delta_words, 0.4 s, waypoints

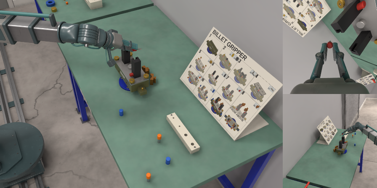R -35 783 1014, 71 57 41, -70 64 31, 15. Base. Camera 1027, 0 73 69, 100 0 0

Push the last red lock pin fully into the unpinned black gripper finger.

R left 73 up 14 away 27 tipaway 43 cw 20 tipleft 10 close 7 B500500500
